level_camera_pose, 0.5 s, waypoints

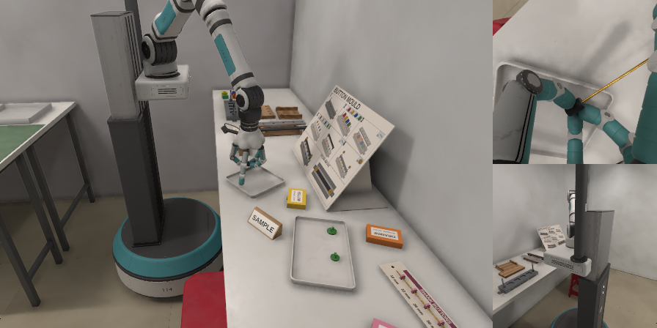R 11 533 964, -1 100 8, 99 0 10, 9, tips 0 -13 132, 107 -35 134, 7 10 131, -7 10 132, -107 -35 134. Base. Camera 1366, 0 48 88, 100 0 0
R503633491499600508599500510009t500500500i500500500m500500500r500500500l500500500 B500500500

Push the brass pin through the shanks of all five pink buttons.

R501633509499600508599500510000t500509493m497493495r503493495
